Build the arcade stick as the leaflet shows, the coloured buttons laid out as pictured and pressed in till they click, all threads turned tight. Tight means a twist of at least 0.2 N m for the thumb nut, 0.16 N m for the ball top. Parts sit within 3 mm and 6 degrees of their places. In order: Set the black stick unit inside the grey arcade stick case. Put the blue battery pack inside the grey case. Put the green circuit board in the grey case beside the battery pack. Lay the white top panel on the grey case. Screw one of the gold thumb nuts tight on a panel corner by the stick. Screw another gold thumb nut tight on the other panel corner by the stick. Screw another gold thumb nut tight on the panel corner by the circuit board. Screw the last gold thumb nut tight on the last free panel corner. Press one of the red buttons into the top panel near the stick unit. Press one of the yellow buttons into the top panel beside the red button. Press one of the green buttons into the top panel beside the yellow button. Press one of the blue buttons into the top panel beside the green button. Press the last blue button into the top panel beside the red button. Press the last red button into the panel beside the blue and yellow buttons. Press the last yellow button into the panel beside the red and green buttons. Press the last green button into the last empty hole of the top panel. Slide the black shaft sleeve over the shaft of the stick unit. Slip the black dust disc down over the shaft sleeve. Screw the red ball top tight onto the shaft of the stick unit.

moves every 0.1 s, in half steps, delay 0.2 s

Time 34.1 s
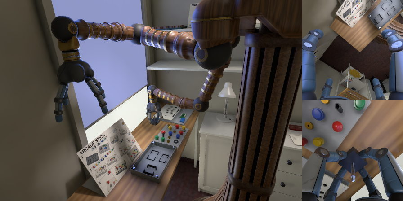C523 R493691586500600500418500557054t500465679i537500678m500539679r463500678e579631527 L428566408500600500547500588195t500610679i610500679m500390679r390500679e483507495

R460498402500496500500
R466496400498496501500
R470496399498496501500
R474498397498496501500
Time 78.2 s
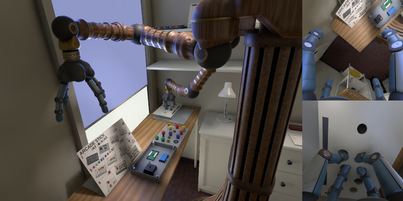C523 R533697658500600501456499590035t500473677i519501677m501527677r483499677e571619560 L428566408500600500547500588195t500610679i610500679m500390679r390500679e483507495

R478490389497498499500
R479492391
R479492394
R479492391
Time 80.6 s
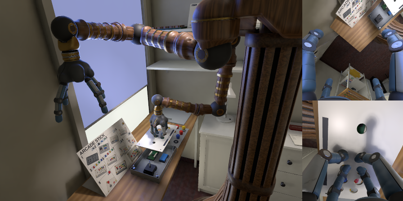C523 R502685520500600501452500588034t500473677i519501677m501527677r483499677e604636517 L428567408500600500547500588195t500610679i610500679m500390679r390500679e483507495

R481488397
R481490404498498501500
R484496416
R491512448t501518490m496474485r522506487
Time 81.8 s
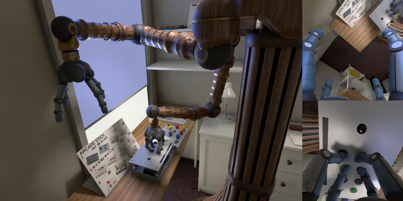C523 R494688485500600500450500587034t500473677i519501677m501527677r483499677e594635512 L428567408500600500547500588195t500610679i610500679m500390679r390500679e483507495

R503500505
hold
hold
hold
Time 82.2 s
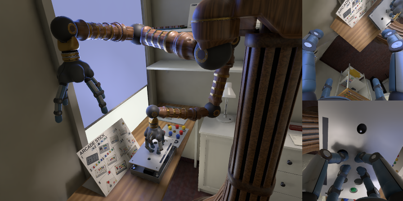C523 R494688485500600500450500587034t500473677i519501677m501527677r483499677e594635512 L428567407500600500547500588195t500610679i610500679m500390679r390500679e483507495

R504508502498502501500
R506522505497504502500
R506528505
R503528505t501518490r521507487
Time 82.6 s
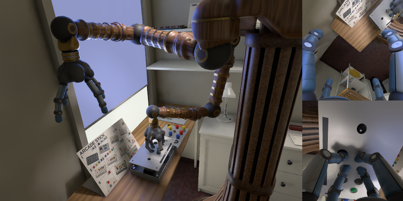C523 R494689485500600500451500587034t500473677i519501677m501527677r483499677e594635512 L428567408500600500547500588195t500610679i610500679m500390679r390500679e483507495

R502526503498500501500
R504522502
R503512501
hold
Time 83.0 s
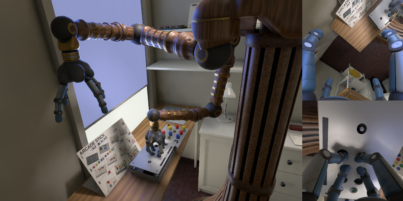C523 R495696486500600498452502588035t500473677i519501677m501527677r483499677e596635513 L428567408500600500547500588195t500610679i610500679m500390679r390500679e483507495

hold
hold
R503502501499500503500
R501510502t501519490
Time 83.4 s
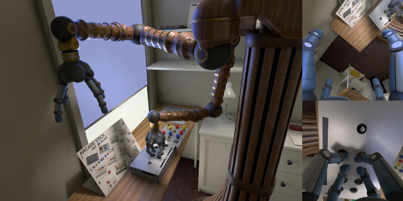C523 R495698486500600498452502588035t500473677i519501677m501527677r482499677e596635513 L428567408500600500547500588195t500610679i610500679m500390679r390500679e483507495

R501512502501500502500
R503510501
hold
R503500501
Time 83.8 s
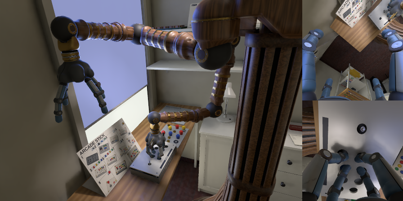C523 R495700486499600498452501588034t500473677i519501677m501527677r483499677e597635513 L428567408500600500547500588195t500610679i610500679m500390679r390500679e483507495

hold
Rt501519489r521508487
R503498501
R503506501
R503514501
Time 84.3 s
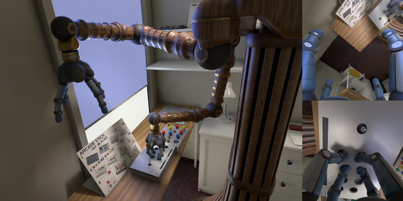C523 R495701486499600498452501588034t500473677i519501677m501527677r483499677e597635513 L428567408500600500547500588195t500610679i610500679m500390679r390500679e483507495

R503510501
Rt501519489i479493487m495473484
hold
hold
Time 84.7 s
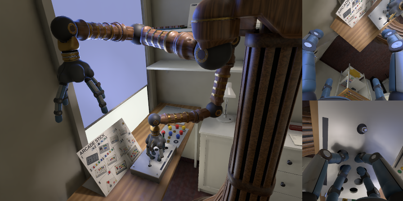C523 R495704486498600498452501588034t500473677i519501677m501527677r483499677e597635513 L428567408500600500547500588195t500610679i610500679m500390679r390500679e483507495

R503502501t501510495i489496494m497486493r511504494
Rt500500501i499500500m500499500r501500500
Rt500499500i501500500m500501500r499500500
Rt500499500i501500500m500501500r499500500
R503502501t500498499i502499499m500501499r498501499
Rt500498500i503499500m500502500r497501500
Rt500496500i504499500m500503500r496501500
Rt500497500m500503500
Rt500500499m500501500r496501501
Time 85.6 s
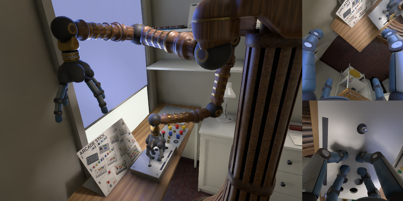C523 R495704486498600498452501588041t500469677i522501677m501530677r479499677e597635513 L428567408500600500547500588195t500610679i610500679m500390679r390500679e483507495

Rt500503500i501500500m500499500r496501501
R503490501t500504500m500497500
R503472501
R506456508500494500500t500501500i502500500m500499500r497500501
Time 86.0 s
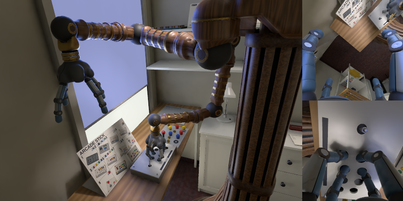C523 R495704486499600498452501588043t500469677i524501677m501532677r478499677e597635513 L428567407500600500547500588195t500610679i610500679m500390679r390500679e483507495

R511450519500486500500t500499500i504500500r497500500
R521462541500470500500t500502501i502499501m499498501r498500501
R533482570502448499500
R541496588503432501500t500502501
